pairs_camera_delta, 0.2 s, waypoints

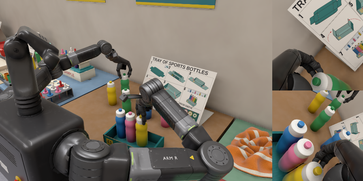R 27 124 931, 4 88 47, -21 -45 87, 36, tips 15 19 124, 24 72 125, 6 69 125, -10 43 56, -22 42 51. L -70 -90 1282, 4 88 47, -86 27 -43, 35, tips 15 -20 124, 24 -70 126, 6 -70 126, -10 -41 58, -22 -41 53. Base. Camera 699, -4 -88 -48

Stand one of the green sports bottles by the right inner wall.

R: position x=-1 y=+0 z=-1 rotation rx=+0.1 ry=+0.0 rz=+0.0 grip=+2 thumb thumb_x=+0 thumb_y=-1 thumb_z=+0 index index_x=+0 index_y=+2 index_z=+0 middle middle_x=+0 middle_y=+2 middle_z=+0 ring ring_x=+0 ring_y=-1 ring_z=+1 little little_x=+1 little_y=-1 little_z=+1 | L: position x=-1 y=-50 z=-28 rotation rx=+0.0 ry=+1.3 rz=+0.7 grip=-15 thumb thumb_x=+1 thumb_y=-18 thumb_z=-4 index index_x=-1 index_y=+11 index_z=-2 middle middle_x=+0 middle_y=+9 middle_z=-3 ring ring_x=+0 ring_y=+0 ring_z=-1 little little_x=+0 little_y=+0 little_z=-1 | base forward=+0 left=+0 turn_left=+0.0
